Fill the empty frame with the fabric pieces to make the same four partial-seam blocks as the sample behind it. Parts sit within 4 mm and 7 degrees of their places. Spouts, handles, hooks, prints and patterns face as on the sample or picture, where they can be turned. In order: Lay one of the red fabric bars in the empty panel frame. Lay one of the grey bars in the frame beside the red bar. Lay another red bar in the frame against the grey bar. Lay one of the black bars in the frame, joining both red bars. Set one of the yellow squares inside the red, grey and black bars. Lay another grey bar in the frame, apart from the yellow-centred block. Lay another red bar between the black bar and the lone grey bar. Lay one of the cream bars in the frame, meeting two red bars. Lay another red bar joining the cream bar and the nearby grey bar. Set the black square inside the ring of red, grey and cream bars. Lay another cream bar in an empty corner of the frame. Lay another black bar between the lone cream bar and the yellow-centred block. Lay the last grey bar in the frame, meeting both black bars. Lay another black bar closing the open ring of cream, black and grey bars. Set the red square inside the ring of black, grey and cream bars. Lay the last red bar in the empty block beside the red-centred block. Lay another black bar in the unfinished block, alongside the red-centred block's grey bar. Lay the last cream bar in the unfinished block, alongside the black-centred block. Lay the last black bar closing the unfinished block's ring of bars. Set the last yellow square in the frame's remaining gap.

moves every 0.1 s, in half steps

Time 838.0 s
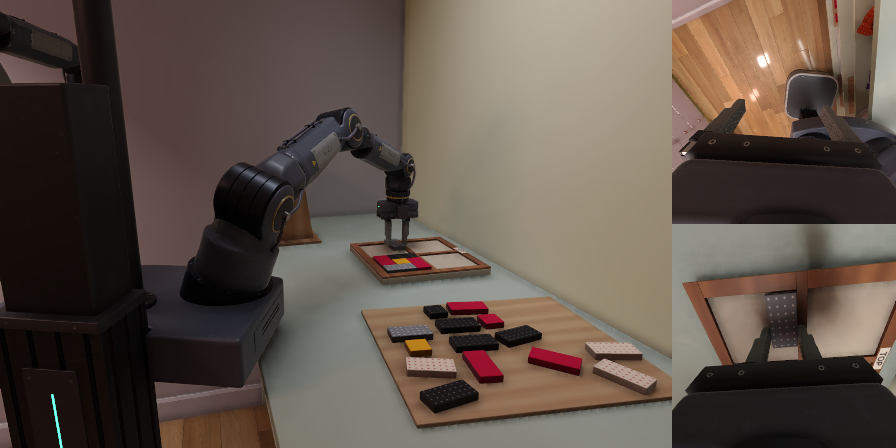C514 R544596584500600500597500524039e502510524 L353529539500600500599500487110e335456464

R498506498
hold
hold
R500500500500500500510
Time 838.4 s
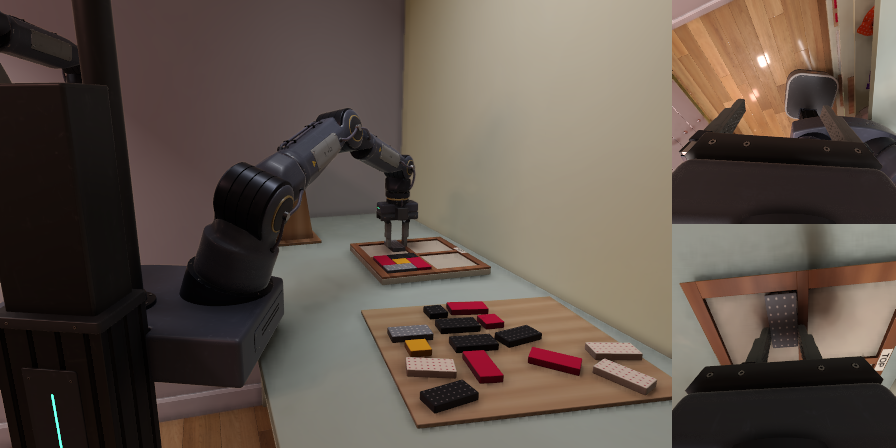C514 R544597584500600500597500524039e502510524 L353529539500600500599500487110e335456464

R500500500500500500505
hold
hold
hold
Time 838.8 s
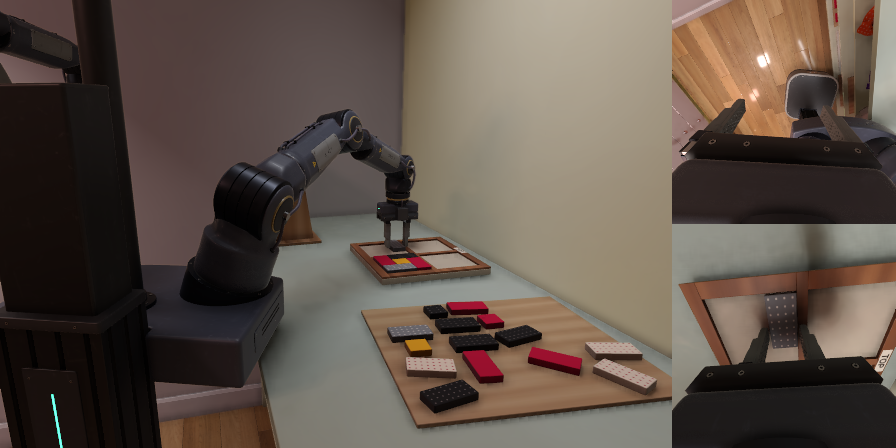C514 R544597585500600500597500524044e502511525 L353529539500600500599500487110e335456464

hold
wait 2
R498482496
R499468488500500500505
R504458460
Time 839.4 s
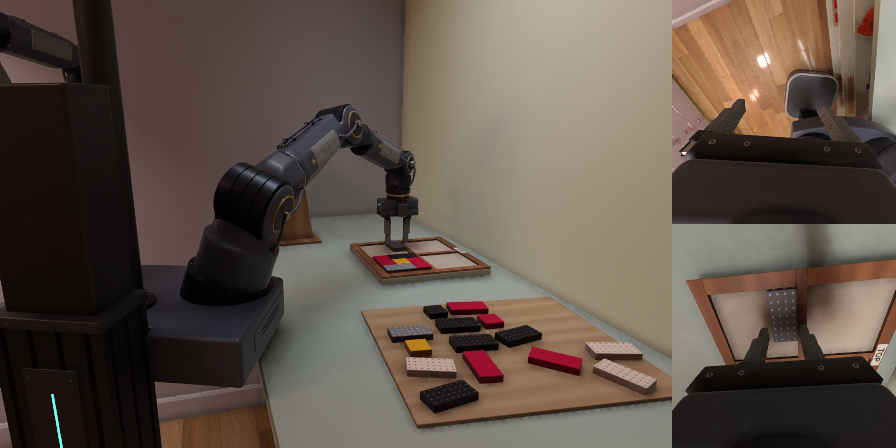C514 R544593583500600500597500524044e501508524 L353529539500600500599500487110e335456464

R507458428
R509468404500502500500e490412457
R510484394
R510494388500504500500
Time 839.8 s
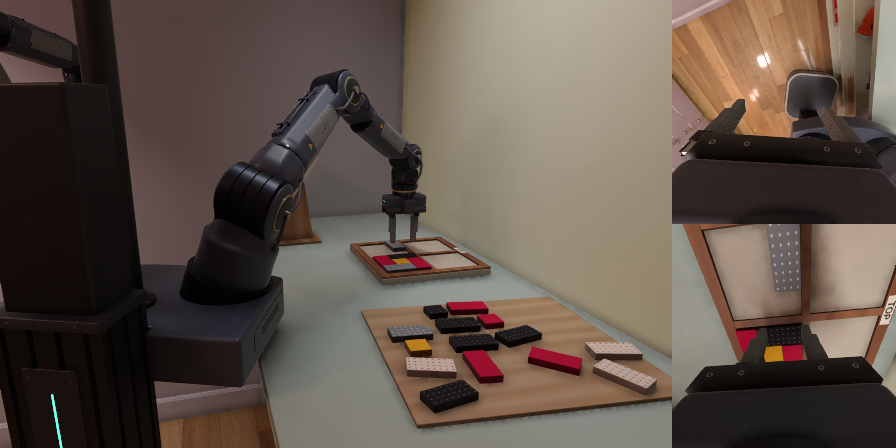C514 R546588563500600500597500523049e500490515 L353529539500600500599500487110e335456464

R510496388
R510498386500504500500
R510498388
R510498386498504500500
